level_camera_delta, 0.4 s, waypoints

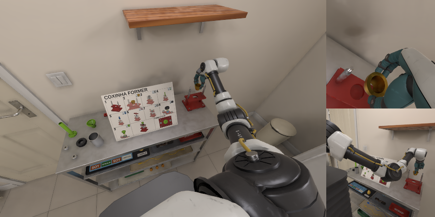R 247 503 670, -1 100 0, -29 0 96, 42, tips 15 16 124, 24 73 125, 6 73 125, -10 43 56, -22 42 51. Base. Head -27 48. Camera 698, 0 75 67, 100 0 0

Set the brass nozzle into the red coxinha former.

R500519502500498499485t502521496i499490498m500491498r500499500l501500500
